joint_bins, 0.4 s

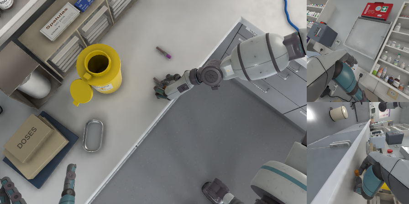R joints -6 114 13 128 -34 -4 67, 661 -274 7, 74 0 -67, 4 100 4, 0, tips 24 44 133, 27 73 135, 8 54 92. L joints 109 52 -36 140 28 -98 116, 648 195 480, 84 -44 -32, -54 -74 -40, 119, tips 21 13 152, 30 -130 154, 6 -130 154. Torso joints 367. Camera 458 -1 1153, 15 -16 -98, -77 -64 -1

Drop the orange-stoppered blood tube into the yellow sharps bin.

140 131 123 130 133 131 130 0 128 128 128 128 127 128 128 128 124 128 129 129 129 129 128 128 255 128 128 128 128 128 128 128 128 128 128
